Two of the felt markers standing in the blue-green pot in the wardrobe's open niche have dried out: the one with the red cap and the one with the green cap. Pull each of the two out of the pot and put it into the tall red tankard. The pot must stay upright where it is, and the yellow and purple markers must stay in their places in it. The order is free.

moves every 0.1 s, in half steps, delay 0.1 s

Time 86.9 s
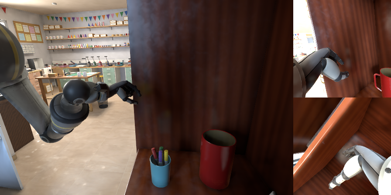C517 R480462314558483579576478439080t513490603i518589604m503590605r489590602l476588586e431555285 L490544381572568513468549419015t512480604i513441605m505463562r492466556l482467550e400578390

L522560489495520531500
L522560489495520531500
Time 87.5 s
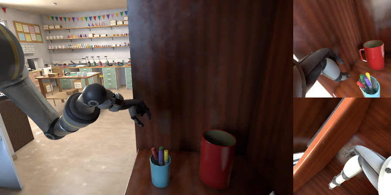C517 R480462314558483579576478439080t513490603i518589604m503590605r489590602l476588586e432554285 L497564376545589494437527427018t512482604i513440606m505463563r492466556l482467550e402576393

L518548490496518525500
L515536492496512520500
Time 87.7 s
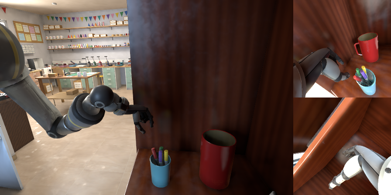C517 R480462314558483579576478439080t513490603i518589604m503590605r489590602l476588586e431555285 L498571375534593489429518432018t512482604i513440606m505463563r492466556l482467550e404576394

L509522498498508513500
hold
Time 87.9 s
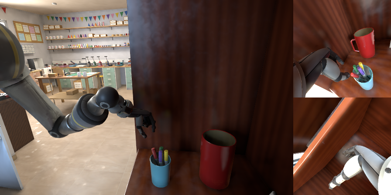C517 R480462314558483579576478439080t513490603i518589604m503590605r489590602l476588586e431555285 L500574374528595486425512435018t512482604i513440606m505463563r492466556l482467550e406575394

L500500500
hold
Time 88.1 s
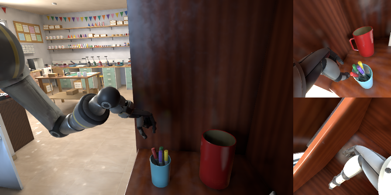C517 R480462314558483579576478439080t513490603i518589604m503590605r489590602l476588586e431555285 L500575374526595486424511436018t512482604i513440606m505463563r492466556l482467550e407575394

hold
L500514503
L502534509
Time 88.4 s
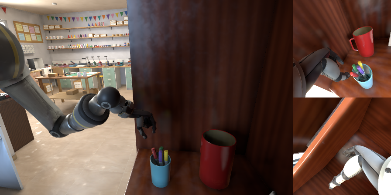C517 R480462314558483579576478439080t513490603i518589604m503590605r489590602l476588586e431555285 L500575374526595486424512436018t512482604i513440606m505463563r492466556l482467550e407575394

L506548510
L508556506
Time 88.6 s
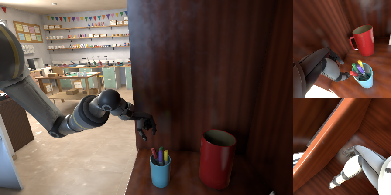C517 R480462314558483579576478439080t513490603i518589604m503590605r489590602l476588586e431555285 L500578375526595486424511436018t512482604i513440606m505463563r492466556l482467550e405575394

L508554501
L509544492
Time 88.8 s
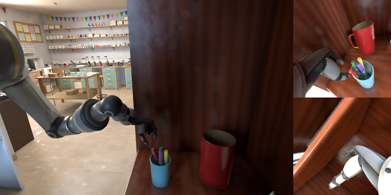C517 R480462314558483579576478439080t513490603i518589604m503590605r489590602l476588586e431555285 L501584376526595486424511435018t512482604i513440606m505463563r492466556l482467550e403576394

L509534489
L508530491e502502496
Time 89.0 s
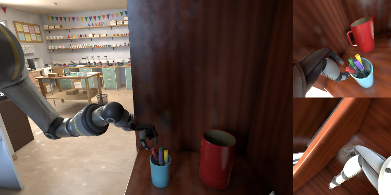C517 R480462314558483579576478439080t513490603i518589604m503590605r489590602l476588586e431555285 L502589375526595486424511436018t512482604i513440606m505463563r492466556l482467550e402577393

L506520495
L503508497
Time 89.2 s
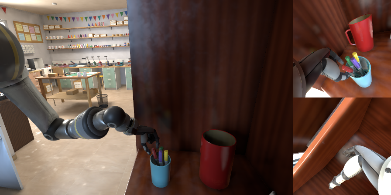C517 R480462314558483579576478439080t513490603i518589604m503590605r489590602l476588586e432555285 L503593374526595486424511435018t512482604i513440606m505463563r492466556l482467550e402577392

hold
Lt500499500i500501500
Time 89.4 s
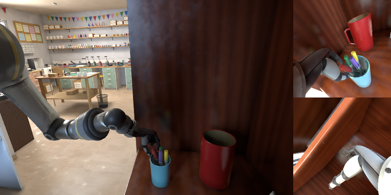C517 R480462314558483579576478439080t513490603i518589604m503590605r489590602l476588586e432555285 L503594374527595486424512436018t512482604i513440606m505463563r492466556l482467550e402577392

Lt500495500i500505500
Lt500494500i500506500
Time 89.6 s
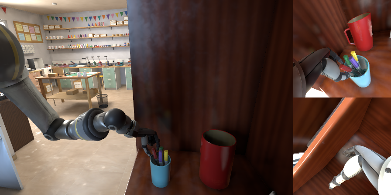C517 R480462314558483579576478439080t513490603i518589604m503590605r489590602l476588586e432555285 L503594374527595486424512436017t512481604i513440606m505463563r492466556l482467550e402577392

Li500506500
Lt500496500i500506500
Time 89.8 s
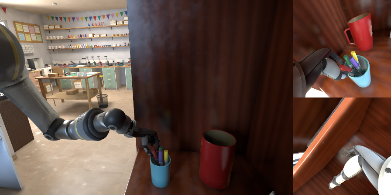C517 R480462314558483579576478439080t513490603i518589604m503590605r489590602l476588586e432555285 L503594374527595486424512436012t513478604i513443606m505463563r492466556l482467550e402577392

Lt500496500i501506500
Lt500496500i501506500
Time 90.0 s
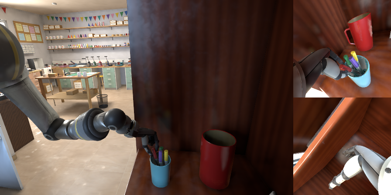C517 R480462314558483579576478439080t513490603i518589604m503590605r489590602l476588586e432555285 L503594374527595486424512436007t513475604i513447606m505463563r492466556l482467550e402577392

Lt500496500i501507500
Lt500497499i500505498
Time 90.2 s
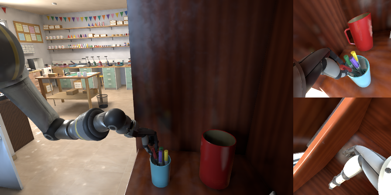C517 R480462314558483579576478439080t513490603i518589604m503590605r489590602l476588586e432555285 L503594374527595486424512436005t513474605i513450606m505463563r492466556l482467550e402577392

Lt501491497i502510496m500500498r500500498l500500499
Lt501485495i502514494m500500497l501500498
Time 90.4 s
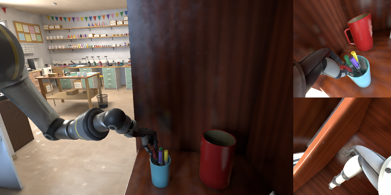C517 R480462314558483579576478439080t513490603i518589604m503590605r489590602l476588586e432555285 L503594374527595486424512435005t513474605i513451606m505463563r492466556l482467550e402577392

Lt502484494i503514494r500500497
Li503515494m500500497l501500498
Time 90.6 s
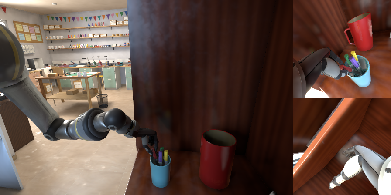C517 R480462314558483579576478439080t513490603i518589604m503590605r489590602l476588586e432555285 L503594374526595486424512436003t513473604i513452605m505463561r492466554l482467549e402577392

Lm500500497r500500498l501500498
Lr500500498
